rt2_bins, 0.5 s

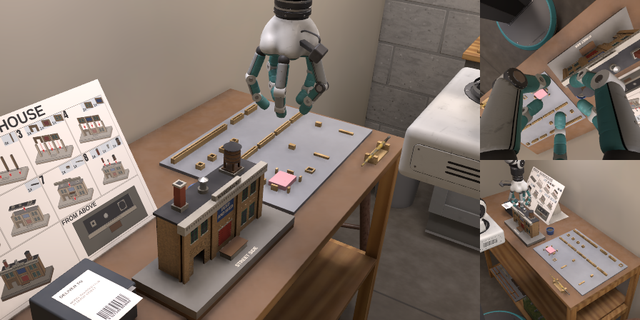R 392 144 299, -1 0 -100, 100 -1 -1, 55, tips 0 -35 146, 34 -11 147, 21 29 147, -21 29 146, -33 -11 147. Base. Camera -16 952 690, 45 -74 -49, -84 -54 4

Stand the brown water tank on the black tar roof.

1 128 128 128 128 128 128 166 128 128 128 128 128 128 128 128 128 128 128 128 128 128 128 128 128 128
